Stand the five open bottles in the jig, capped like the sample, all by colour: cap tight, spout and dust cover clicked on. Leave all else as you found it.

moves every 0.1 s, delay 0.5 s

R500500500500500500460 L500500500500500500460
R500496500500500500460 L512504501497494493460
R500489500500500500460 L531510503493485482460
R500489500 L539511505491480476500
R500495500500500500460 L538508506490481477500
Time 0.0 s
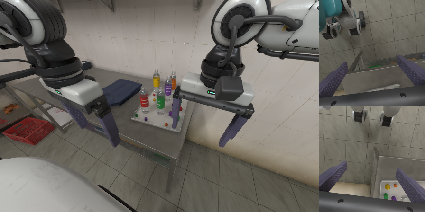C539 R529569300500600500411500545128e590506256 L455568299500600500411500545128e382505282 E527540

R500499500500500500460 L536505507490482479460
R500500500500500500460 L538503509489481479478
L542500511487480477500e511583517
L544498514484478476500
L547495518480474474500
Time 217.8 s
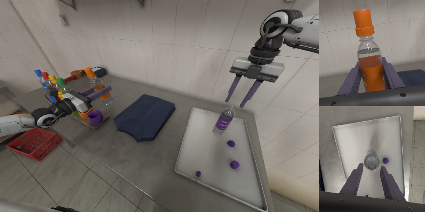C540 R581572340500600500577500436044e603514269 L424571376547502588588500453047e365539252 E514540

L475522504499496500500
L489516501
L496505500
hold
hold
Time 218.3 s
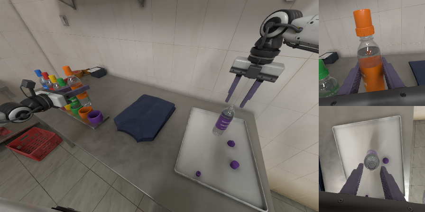C540 R581572340500600500577500436044e603514269 L394575380526516595596500474047e364538247 E514540

L501499500
hold
hold
L501499499
hold
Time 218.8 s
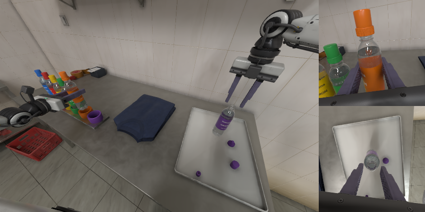C540 R581572340500600500577500436044e603514269 L387581381523517596597500477047e364538249 E514540

hold
R501507500 L500506500
R501514500e502503500 L500513500
R501517500e502504500 L500518500
R500515500e503505500 L500518500
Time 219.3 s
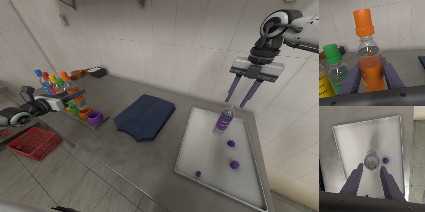C540 R581572340500600500577500436044e603514269 L387581381523517596597500477047e364538249 E514540

R500510499e502504501 L500517499
L501516499
L500513500
L500509500
hold
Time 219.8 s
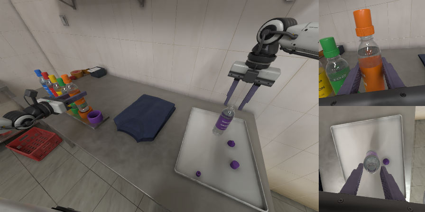C540 R581577340500600500577500436044e604515269 L387586381523517596597500477047e364539251 E514540

hold
hold
R500500500500501500478
hold
hold
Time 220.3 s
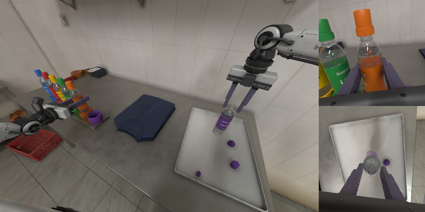C540 R581580340500600500577500436044e604516268 L387594381523516596597500477047e365540255 E514540

hold
hold
hold
R500500500500500500495
L500500500500500500517
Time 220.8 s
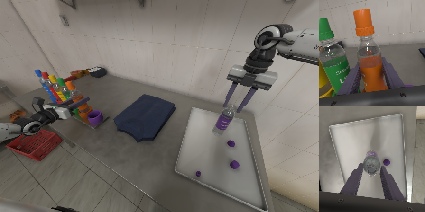C540 R581580340500600500576500435034e604516269 L387594381523517596597500477047e365540255 E514540

hold
hold
hold
hold
hold
R500498500 L499501497
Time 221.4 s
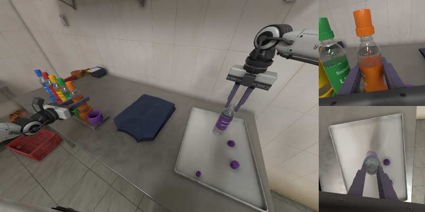C540 R581580340500600500576500435026e604516269 L387594381523517596597500477047e365540255 E514540

R499488499 L497501487
R496476499500499500500 L494499474
R481470497500496500500 L490494461e494491462
R466473493500492500500 L492490454
R455483491501488500500 L511485459500503500500
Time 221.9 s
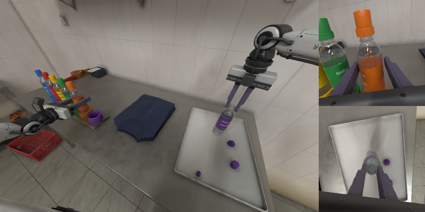C540 R581580340500600500576500435026e604516269 L387594381523516596597500477064e365540255 E514540

R450493491501485501500 L534483468500506500506
R448499490500483501500 L549490472500509500500
R448500490499482500500 L554500471500512500500e501495487
R448499490500482500500 L555505469500513500500e501497493
R448499490500482500500 L556506469500514500500e501497500
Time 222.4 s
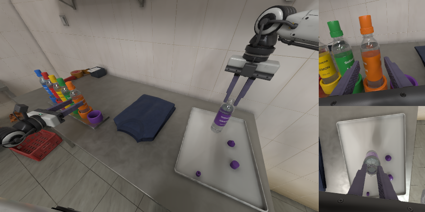C540 R573569339500600499580499440026e600511270 L384592366522517596597500477064e363537240 E514540

R449499490500482500500 L558507470500515500500e500498505
R448500490500483500500 L558507471500516500500e499498508
R449503490500485501500 L558507473500516500500e499502514
R453509491500488501500 L560508475500516499500e498506520
R468520494500493501500 L561507479500516499500
